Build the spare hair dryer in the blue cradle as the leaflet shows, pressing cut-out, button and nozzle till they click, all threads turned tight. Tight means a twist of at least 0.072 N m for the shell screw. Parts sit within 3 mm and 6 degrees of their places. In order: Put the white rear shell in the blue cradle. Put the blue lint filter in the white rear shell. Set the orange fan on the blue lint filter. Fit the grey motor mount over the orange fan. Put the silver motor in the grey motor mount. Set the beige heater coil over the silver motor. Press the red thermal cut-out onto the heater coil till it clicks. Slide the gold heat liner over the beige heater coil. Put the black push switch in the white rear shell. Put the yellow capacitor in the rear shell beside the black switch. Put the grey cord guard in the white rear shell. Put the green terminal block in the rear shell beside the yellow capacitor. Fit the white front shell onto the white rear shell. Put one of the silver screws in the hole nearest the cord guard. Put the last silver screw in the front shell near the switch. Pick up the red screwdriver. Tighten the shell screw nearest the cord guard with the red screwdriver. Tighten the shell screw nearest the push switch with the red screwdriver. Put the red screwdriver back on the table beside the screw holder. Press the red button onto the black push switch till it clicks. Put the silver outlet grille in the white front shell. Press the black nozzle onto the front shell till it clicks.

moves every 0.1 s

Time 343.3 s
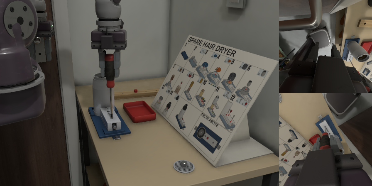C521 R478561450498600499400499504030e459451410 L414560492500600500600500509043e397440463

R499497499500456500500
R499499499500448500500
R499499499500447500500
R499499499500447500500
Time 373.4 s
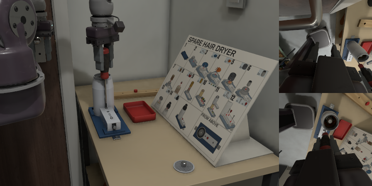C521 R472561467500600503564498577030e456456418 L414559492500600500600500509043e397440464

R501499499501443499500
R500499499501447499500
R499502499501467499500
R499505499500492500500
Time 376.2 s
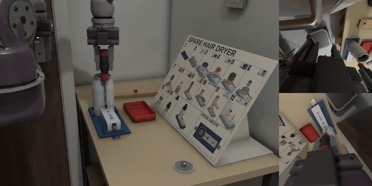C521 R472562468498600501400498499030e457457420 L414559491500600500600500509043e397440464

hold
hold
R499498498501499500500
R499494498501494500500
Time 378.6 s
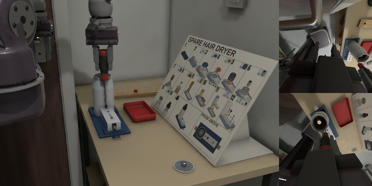C521 R472562467501600502600499501030e456456418 L413559492500600500600500509043e397440464

R500503499499554501500
R500503499499556501500
R499503498499556501500
R499504498500556501500
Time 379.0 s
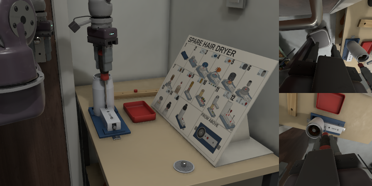C521 R472562467501600501569500427030e456457419 L413559492500600500600500509043e397440464

R500504498500556501500
R500504499499557502500
R500504499499557502500
R500504498500555501500
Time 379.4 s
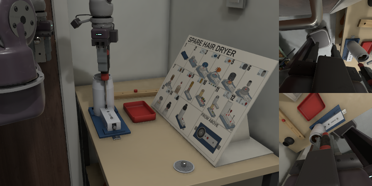C521 R472562468500600500491500400030e456457420 L413559491500600500600500509043e397440464

R499504498500547501500
R499504498500540501500
R500504499500537502500
R500504499500533502500
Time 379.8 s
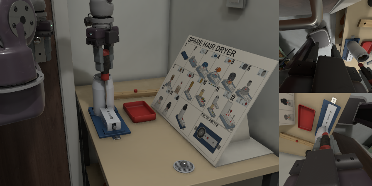C521 R472562468500600501434500425030e457457420 L413559491500600500600500509043e397440464

R499504499500521501500
R499504498500509501500
hold
hold
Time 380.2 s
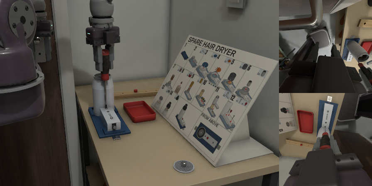C521 R472562468499600501422500437030e457457420 L413559491500600500600500509043e397440464

R499499499500499501500
R498494499500495501500
R496486499500489501500
R491481498501482500500
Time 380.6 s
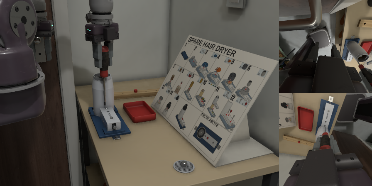C521 R471558468499600501431499428030e456456418 L414559492500600500600500509043e397440464

R480483496504476499500
R470488494508472500500 L501498497500500499500
R469492488513472500500 L510492493498498495500
R473492485518473499500 L521485487495495490500
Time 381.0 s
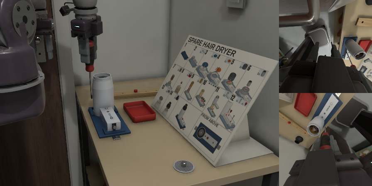C521 R459553465497599516466514407030e450449410 L417557490505600497599496511043e396440462

R481488486520474498500 L531478481491493485500e491493486
R491483489521475496500e494488462 L538473477489492481500e490494485
R502482492520476494500e496495461 L541471478488492480500e492493488
R509484493519478492500e497503462 L540471479487492481500e497495495
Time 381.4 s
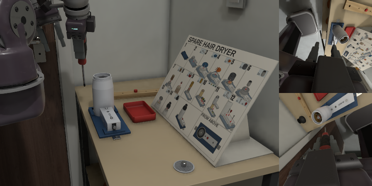C521 R456548461493591541499541409030e447444392 L431548482528595486594476523043e392436456

R511486495518480492500e499502473 L536474481488493483500e496497494
R511489496516483492500e502497486 L532477483489495485500
R511491497515485491500e504496494 L529479484489495486500
R513491497517484489500e506497497 L531481484488495486500
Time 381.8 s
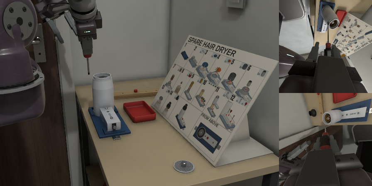C521 R461542458489578562531562428030e447444384 L447537474552581474583459538043e391435454

R515490497520482486500e508500499 L534483482488495485500
R515491499519485486500 L531491483489495487500
R511494499514490489500e507505501 L524500487491496490500
R506496499508494493500 L513503493494498493500
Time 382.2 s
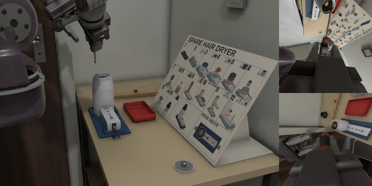C521 R466539458488562577554570452030e451445384 L459534468566567467573452549043e395438457

hold
hold
hold
hold
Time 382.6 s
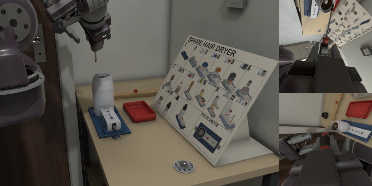C521 R466539458488562578555569454030e451445384 L459535468568566466572452550043e396439459

hold
hold
hold
L504509502
R500499500501500500500 L509519506
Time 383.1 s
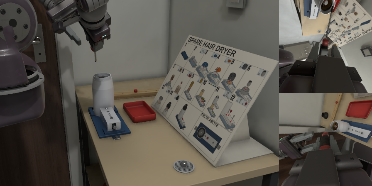C521 R466539458488562578555569454030e451445384 L460538468568565466572452550043e397439460

L511524508
L511524508
L511520503
L510514497
